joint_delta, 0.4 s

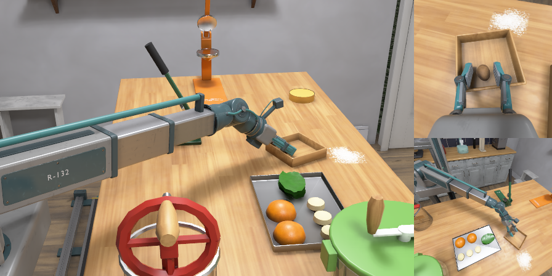R joints -42 84 145 127 -29 -38 -143, 763 545 27, 74 27 -62, 34 -94 0, 44. Torso joints 669. Camera 439 -736 689, 6 90 -44, 100 -8 -1

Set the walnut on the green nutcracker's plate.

R500500500500501499500480
